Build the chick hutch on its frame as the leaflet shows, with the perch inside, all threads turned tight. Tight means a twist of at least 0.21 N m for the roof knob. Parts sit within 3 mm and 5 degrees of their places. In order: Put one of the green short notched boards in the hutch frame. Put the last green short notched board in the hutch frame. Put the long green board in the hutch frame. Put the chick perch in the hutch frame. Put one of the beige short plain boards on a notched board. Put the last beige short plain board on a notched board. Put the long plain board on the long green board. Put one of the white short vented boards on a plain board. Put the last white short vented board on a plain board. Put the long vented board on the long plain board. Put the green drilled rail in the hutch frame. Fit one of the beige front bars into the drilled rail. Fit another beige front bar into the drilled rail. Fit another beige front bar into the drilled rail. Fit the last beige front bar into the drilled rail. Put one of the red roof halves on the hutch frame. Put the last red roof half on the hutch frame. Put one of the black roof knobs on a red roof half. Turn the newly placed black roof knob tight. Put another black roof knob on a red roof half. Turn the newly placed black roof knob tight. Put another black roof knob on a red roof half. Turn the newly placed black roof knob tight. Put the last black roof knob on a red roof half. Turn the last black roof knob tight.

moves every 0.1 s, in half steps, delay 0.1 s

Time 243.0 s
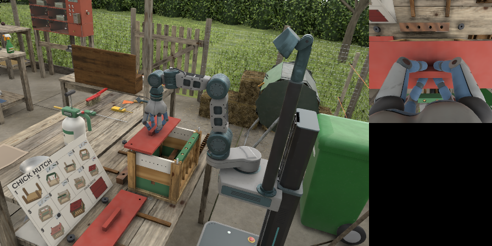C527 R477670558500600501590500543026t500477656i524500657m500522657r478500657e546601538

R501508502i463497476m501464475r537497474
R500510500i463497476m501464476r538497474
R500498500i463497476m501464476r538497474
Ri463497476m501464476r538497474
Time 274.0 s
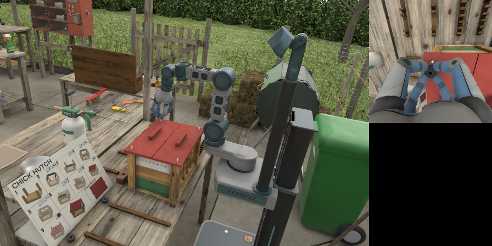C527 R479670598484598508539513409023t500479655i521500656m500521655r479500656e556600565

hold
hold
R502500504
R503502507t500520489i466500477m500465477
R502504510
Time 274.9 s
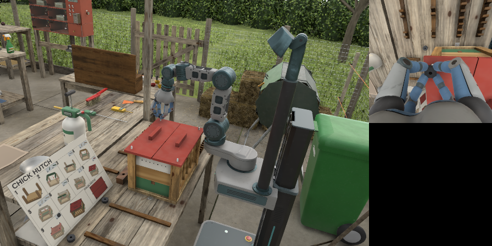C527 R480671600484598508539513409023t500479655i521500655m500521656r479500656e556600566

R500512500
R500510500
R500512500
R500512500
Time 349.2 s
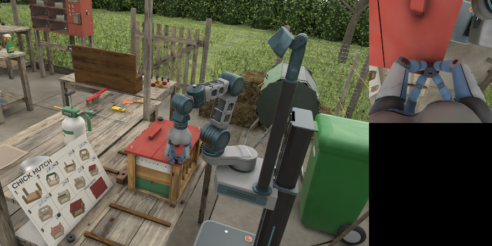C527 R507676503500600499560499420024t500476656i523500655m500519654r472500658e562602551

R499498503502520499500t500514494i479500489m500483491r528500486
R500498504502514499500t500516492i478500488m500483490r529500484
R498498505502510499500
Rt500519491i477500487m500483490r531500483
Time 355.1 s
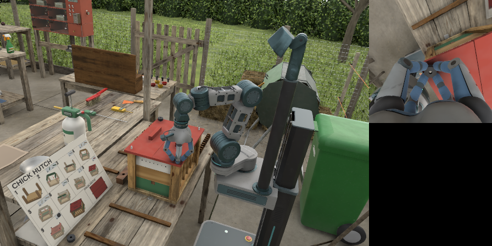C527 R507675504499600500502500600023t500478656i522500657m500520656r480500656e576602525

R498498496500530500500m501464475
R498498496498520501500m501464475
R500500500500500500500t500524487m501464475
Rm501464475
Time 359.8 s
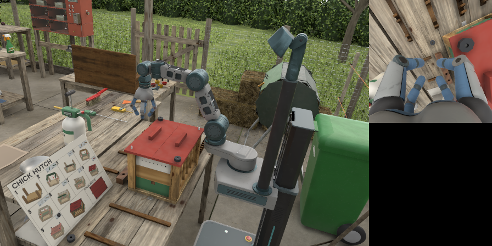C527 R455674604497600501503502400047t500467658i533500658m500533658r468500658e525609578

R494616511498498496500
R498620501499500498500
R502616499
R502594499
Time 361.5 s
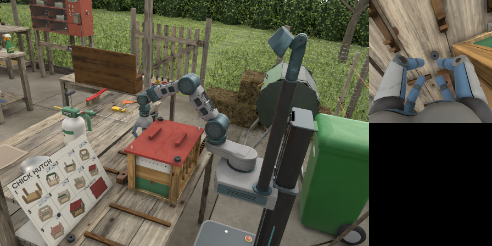C527 R457718608500600500507500400047t500467658i533500658m500533658r468500658e516617585

R516564502
R511552500
R507540497
R504522498
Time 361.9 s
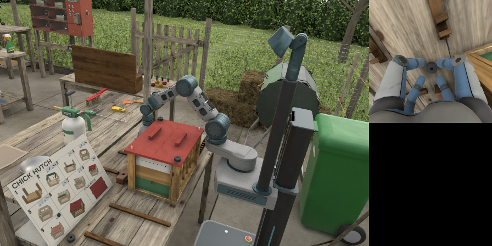C527 R461732609500600500509500400047t500467658i533500658m500533658r468500658e513621588

hold
R500500500
hold
Rt500507500i494500500m500493500r506500500
Rt500513500i488500500m500487500r512500500
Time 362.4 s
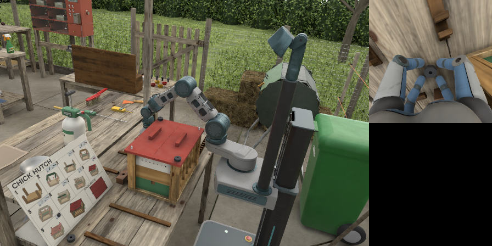C527 R462735609500600500509500400047t500467658i533500658m500533658r468500658e512622588

Rt500513500i488500500m500487500r512500500
Rt500506500i489500500m500494500
Rt500501499i499500499m500499499r506500499
Rt500511495i485500493m500483492r515500493
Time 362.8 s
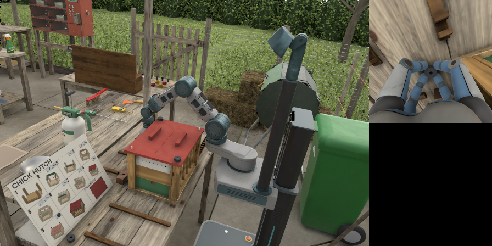C527 R462735609500600500509500400026t500478659i523500659m500523659r478500658e512622588

Rt500521489i471500483m500469482r528500483
Rt500528483i461500473m500460472r537500473
R500496500t500527484
R496478502m500461473r536500475
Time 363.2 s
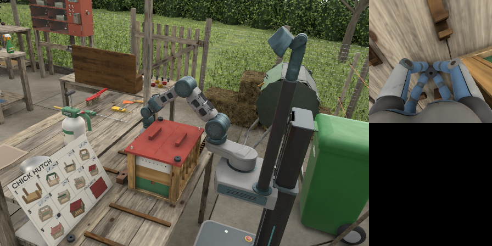C527 R462735609500600500509500400023t500480657i522500658m500522658r480500657e512622588

R493454503
R483426501
R474406496500502500500
R466394489500506500500
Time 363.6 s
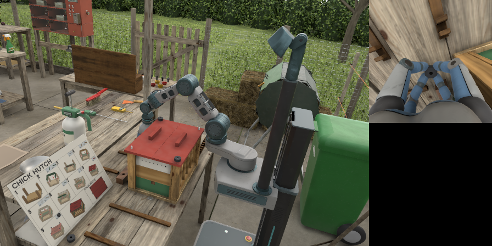C527 R460726609500600500509500400023t500480657i522500657m500521658r480500657e515619587

R466390487500506500500
R476386491
R492384497
R500382500
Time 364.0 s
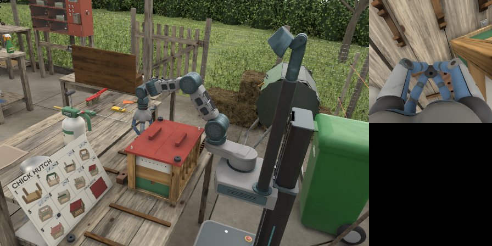C527 R454702607499600500506500400023t500480657i522500657m500521658r480500657e518614583

R506384499500500500500
R523390492501498502500
R545402484501492502500
R576430473500482500500
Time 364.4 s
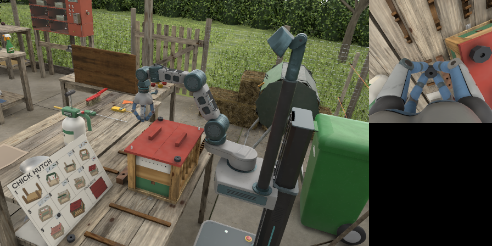C527 R456677606498600501506501400023t500480657i522500657m500521658r480500657e524610580

R596462466499474498500e593460468
R608484463498470496500
R612496461498470495500
R613500463498472496500
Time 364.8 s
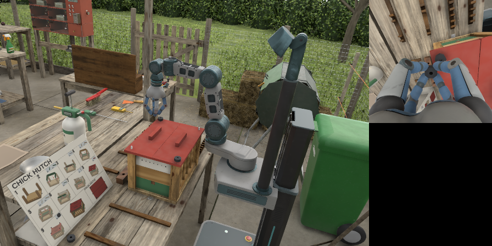C527 R475667599498600501523501403023t500480657i522500657m500521658r480500657e544602574

R613502463499474498500
R610504462499476498500
R603508465498478496500
R578514474498482496500
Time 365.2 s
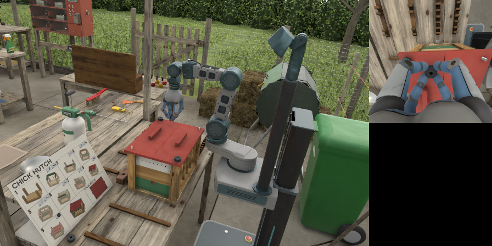C527 R499667591498600500541501409023t500480657i522500657m500521658r480500657e568601568

R551518482499484498500
R525514491499490498500
hold
hold
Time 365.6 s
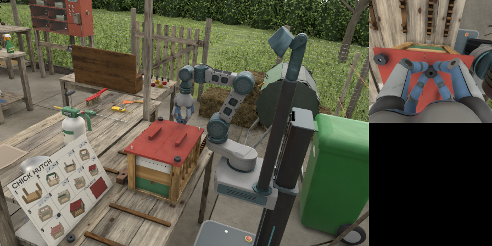C527 R511670587499600500551501414023t500480657i522500657m500521658r480500657e581604566

hold
Rt500525485m501461473 B499500500
B490500500
B476500500
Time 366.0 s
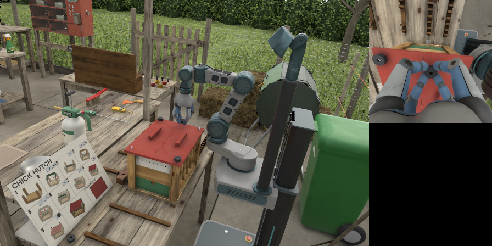C527 R511670587500600500551500414023t500480657i522500657m500521658r480500657e580604566

B462500500
B456500501
B458500501
B468500501
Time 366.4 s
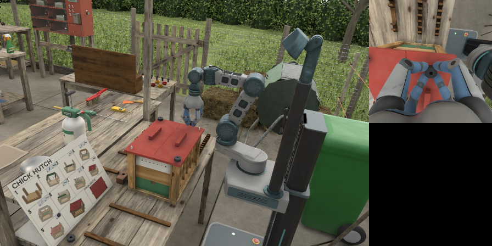C527 R525670582500600500551500414023t500480657i522500657m500521658r480500657e594604561

B483500500
Ri462501473m501461473r536501475
Ri462501473m501461473r536501475
Ri462501473m501461473r536501475
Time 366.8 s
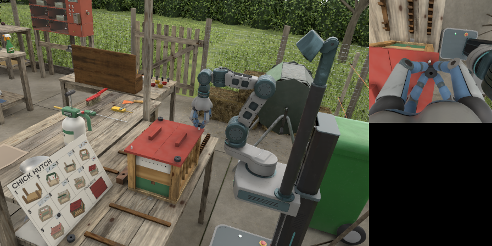C527 R534670579500600500551500414023t500480657i522500657m500521658r480500657e603604558

Ri462501473m501461473r536501475
Rt500525486i462501473m501461473r536501475
R500500500i462501473m501461473r536501475
Ri462501473m501461473r536501475
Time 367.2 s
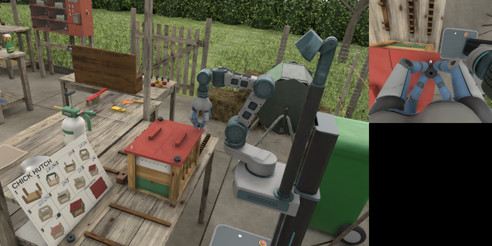C527 R534670579500600500551500414023t500480657i522500657m500521658r480500657e603604558

Ri462501473m501461473r536501475
Ri462501473m502461473r536501475
Ri462501473m502461473r536501475
R501500502i462501473m502461473r536501475
R501502506i462501473m502461473r536501475
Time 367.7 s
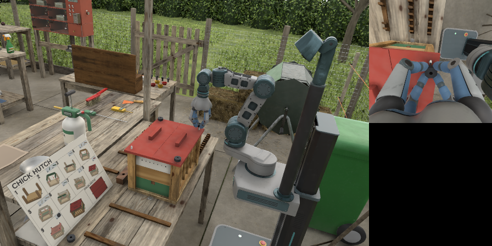C527 R534670579500600500551500414023t500480657i522500657m500521658r480500657e603604558

R501504508i462501473m502461473r536501475
R502504510i462501473m502461473r536501475
R502504510i462501473m502461473r536501475
R501506508i462501473m502461473r536501475
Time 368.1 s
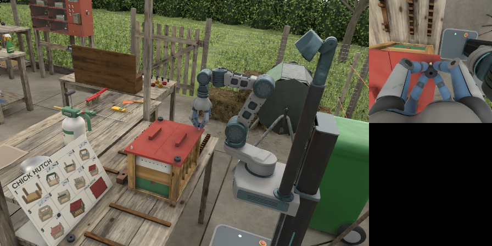C527 R534671581500600500551500414023t500480657i522500657m500521658r480500657e603604558

R500508504i462501473m502461473r536501475
R501510502i462501473m502461473r536501475
R502512499i461501473m502461473r536501475
R500512500i461501473m502461473r536501475
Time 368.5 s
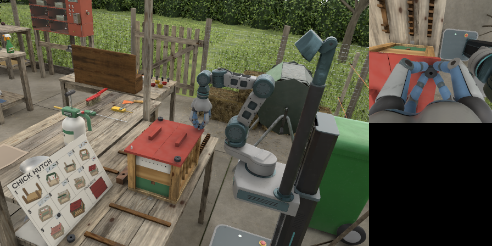C527 R534673582500600500551500414023t500480657i522500657m500521658r480500657e602604558

R499510498i462501473m502461473r536501474
R500510500i461501473m502461473r536501474
R500510500i461501473m502461473r536501475
Ri461501473m502461473r536501474
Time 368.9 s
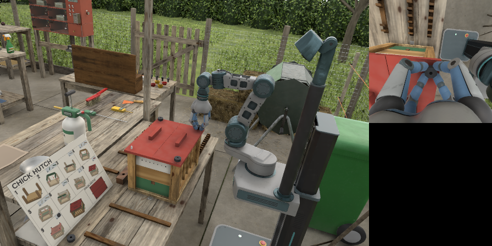C527 R534675582500600500551500414023t500480657i522500657m500521658r480500657e602604558

R500500500i462501473m502461473r536501474
Ri462501473m502461473r536501474
Ri461501473m502461473r536501474
Ri461501473m502461473r536501474
Ri461501473m502461473r536501474
Ri461501473m502461473r536501474
R500500500500506500500i461501473m502461473r536501474
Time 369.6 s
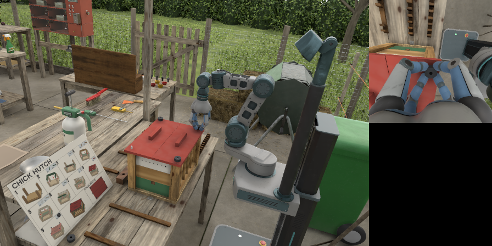C527 R534675582500600500551500414023t500480657i522500657m500521658r480500657e602604559

R502500499500526500500i461501473m502461473r536501474
R502500499500552500500i461501473m502461473r536501474
R500500500500580500500i461501473m502461473r536501474
R500500500500600500500i462501473m502461473r536501474
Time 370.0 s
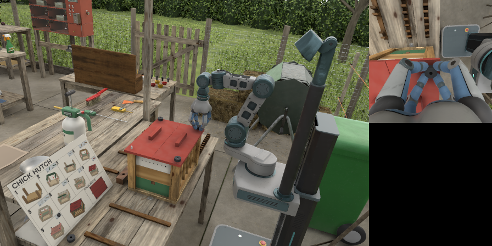C527 R534675582500600500533500406023t500480657i522500657m500521658r480500657e602604557

R501500497500608500500t501524486i461501473m502461473r536501474
R499500498500608500500i461501473m502461473r536501474
R499500498500608500500i461501473m502461473r536501474
R499500498500608500500i461501472m502461473r536501474
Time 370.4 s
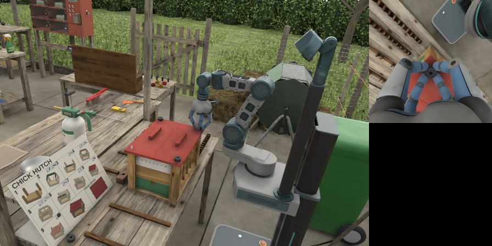C527 R534675582500600499458499409023t500480657i522500657m500521658r480500657e599604550

R499500498500608500500i461501472m502461473r536501474
R499500498500608500500i461501472m502461473r536501474e477498464
R499500498499608498500i461501472m502461473r536501474
R499500498499608498500i461501472m502461473r537501474
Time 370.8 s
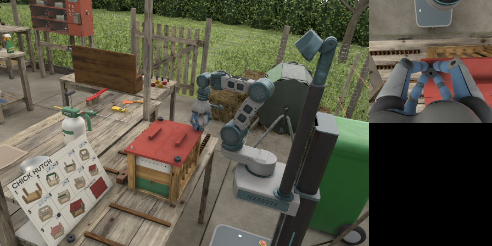C527 R534675582499600500405499469023t500480657i522500657m500521658r480500657e595604543

R499500498500608500500i462501472m502461473r537501474
R497500497500608500500i461501472m502461473r537501474
R497500499500608500500t501524486i461501472m502461473r537501474
R497500499500608500500i462501473m502461473r537501474
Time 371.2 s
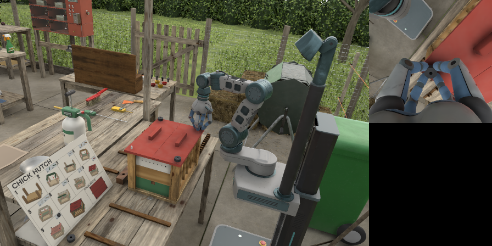C527 R535675582499600500412500548023t500480657i521500657m500521658r480500657e591603537

R497498499500608500500i462501473m502461473r537501474
R497498499500608500500i462501473m502461473r537501474
R497498499500608500500i461501473m502461473r537501474
R497498499500608500500i461501473m502461473r537501474
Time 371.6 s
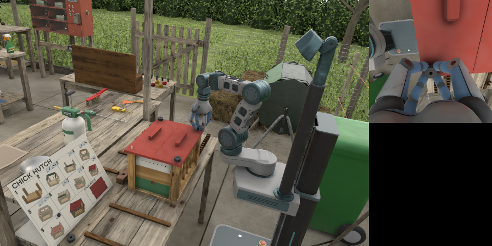C527 R535675582500600500474500597023t500480657i521500657m500521658r480500657e587603532

R497498499500608500500i461501473m503461473r537501474
R498498501500608500500i461501473m503461473r537501474
R498498501500608500500i461501473m503461473r537501474
R498498501500608500500i461501473m503461473r537501474
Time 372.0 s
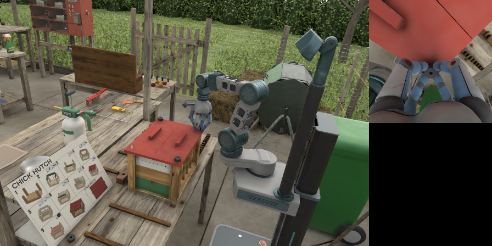C527 R534675582500600500553500585023t500480657i521500657m500521658r480500657e583602529

R498498501500608500500i461501473m503461473r537501474
R498498501501608502500t501524487i461501473m503461473r537501474
R498498501501608502500t501524487i461501473m503461473r537501474
R500498500500596500500t501524487i461501473m503461473r537501474
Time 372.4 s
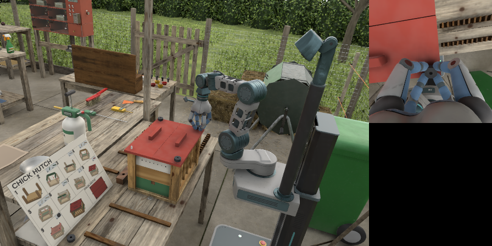C527 R534675582500600500598500520023t500480657i521500657m500521658r480500657e581601527

R500498500500556500500i461501473m503461473r537501474
Ri461501473m503461473r537501474
R500498500i461501473m503461473r537501474
Ri461501473m503461473r537501474
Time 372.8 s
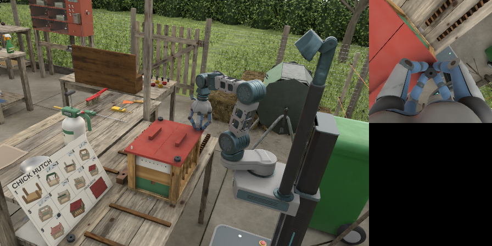C527 R534675582500600500597500475023t500480657i522500657m500521658r480500657e580601526

Rt500516492i473501484m502473484r526501485
Rt500504498i493500497m501493497r506500497
R500498500500498500500t500498500i502500500m500502500r498500500
R500498500500496500500t500497500i503500500m500503500r497500500
R500500500500490500500t500494500i506500500m500506500r494500500
R500500500500470500500t500488499i511500499m500511499r488500499
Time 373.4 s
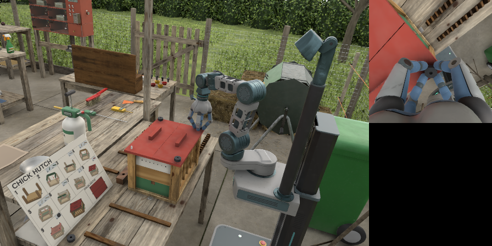C527 R534675582500600500597500477028t500477658i524500658m500524658r477500658e580601526

R500500500500448500500t500491500i508500500m500508500r491500500
R501500502500422500500i504500500
R500500500500402500500m500501500
R500500500500394500500
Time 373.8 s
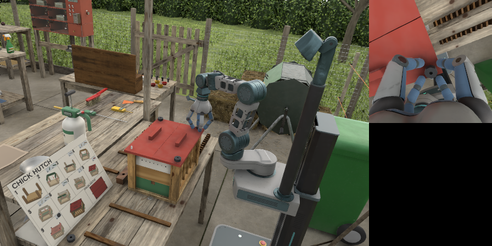C527 R534675582500600500597500524047t500467657i533500657m500533658r467500657e581601527

R500500500500392500500
R501500502500392500500
R501500502500392500500
R500500500500392500500
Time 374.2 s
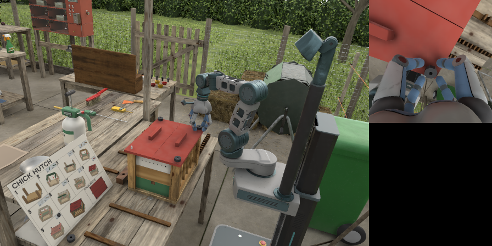C527 R534675582500600500558500582048t500467657i533500657m500533658r467500657e583602529

R500500500500392500500
R500500500500392500500
R500500500500392500500
R500500500500394500500
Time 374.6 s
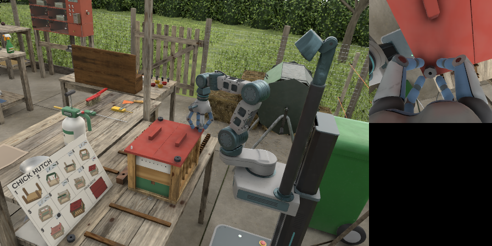C527 R534675582499600500480499598048t500467657i533500657m500533658r467500657e586603532

R500500500499394498500
R500500500499392498500
R500500500500392500500
R500500500500392500500
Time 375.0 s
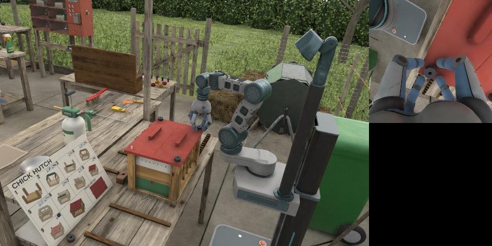C527 R534675582500600500415500553048t500467657i533500657m500533658r467500657e590603537

R500500500500392500500
R500500500500394500500
R500500500500394500500
R500498500500392500500
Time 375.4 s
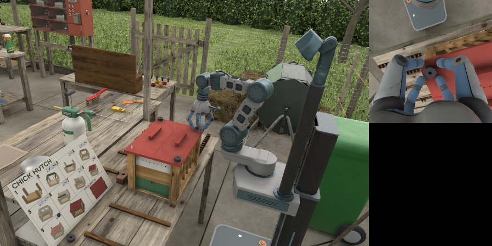C527 R534675582500600500403500475048t500467657i533500657m500533658r467500657e595604543

R500500500500392500500
R501500502500394500500e514502527
R500500500500394500500
R500500500500392500500
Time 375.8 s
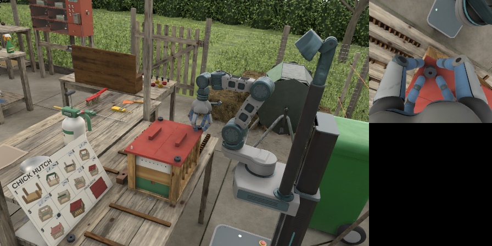C527 R534675582500600500451500413048t500467657i533500657m500533658r467500657e598604549

R500500500500392500500
R500500500498394501500
R500500500498406501500
R501500502500446500500
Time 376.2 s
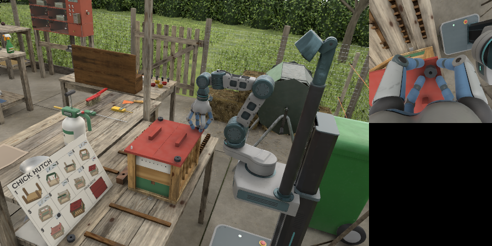C527 R534675581500600500530500404048t500467657i533500657m500533658r467500657e601604557

hold
R499500498
hold
Rt500508500i492500500m500491500r508500500
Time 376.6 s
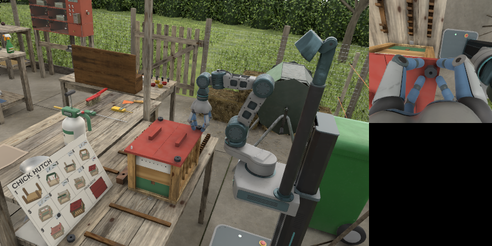C527 R534675582500600500552500414048t500467657i533500657m500533658r467500657e602604559

Rt500512500i488500500m500488500r512500500
Rt500512500i488500500m500488500r512500500
Rt500505498i493500497m500493497r507500497
Rt500512494i481500490m500481490r518500491
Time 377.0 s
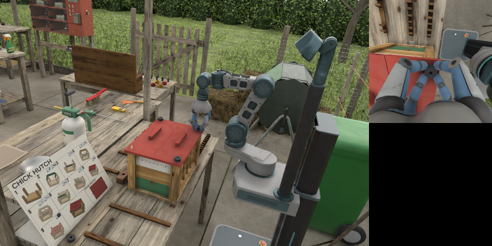C527 R534675582500600500551500414027t500477658i523500658m500523658r478500658e602604559

Rt500520488i468500480m500469480r530500481
R500498500501506502500t500517491i473500485m500473485r526500486
R500496500501526502500m500474486r524500486
R500496500500552500500
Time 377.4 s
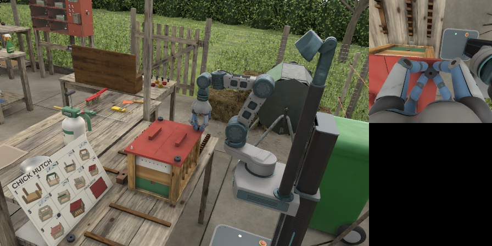C527 R534675582500600500547500412023t500479656i522500656m500521656r479500656e602604559

R500496500500580500500
R500496500500598500500t500518491i472500483m500472483r527500484e486502463
R500496500500606500500t500520489i468500480m500468480r531500481
R500496500500608500500t500522487i465500476m500465476r534500477
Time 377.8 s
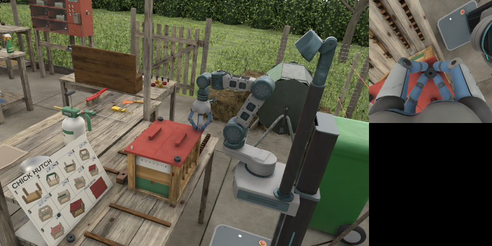C527 R534675582500600500487500401023t500479656i522500656m500521657r479500656e600604553

R500496500500608500500t500523487i464500476
R499496498500608500500m500465476
R499496498500608500500
R499496498500608500500
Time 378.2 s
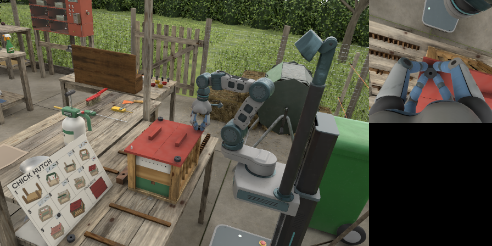C527 R534675582499600500419499441023t500479656i521500656m500521656r480500656e597604546

R499496498499608498500
R499496498499608498500
R499496498500608500500
R499496498500608500500
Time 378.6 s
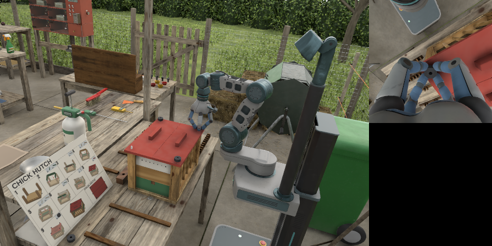C527 R534675582500600500402500519023t500479656i521500656m500521656r479500656e593604540

R499496498500608500500
R499496498500608500500
R499496498500608500500
R497496499500608500500
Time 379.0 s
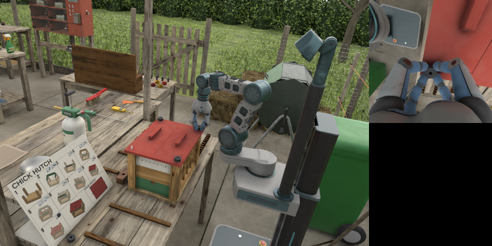C527 R534675582499600500447500585023t500479656i521500656m500521656r479500656e589603534

R497496499500608500500
R497496499500608500500
R497496499498608501500
R497496499498608501500
